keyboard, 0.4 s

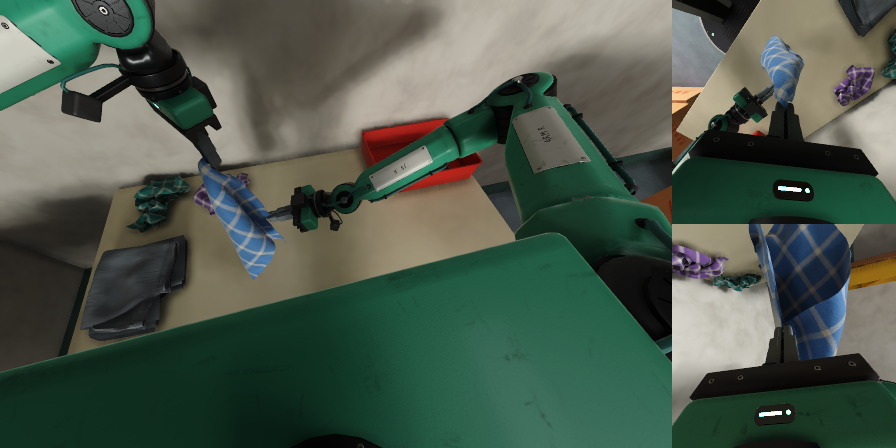R -167 519 319, -94 34 -5, 5 0 -100, 2. L -219 290 301, 1 100 -1, -75 1 66, 2. Base. Head -14 60. Camera 800, 0 87 50, 100 0 0

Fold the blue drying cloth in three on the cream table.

R> d34 r17 w14 i1 q3 l4 x2 L> a7 w8 q11 z2
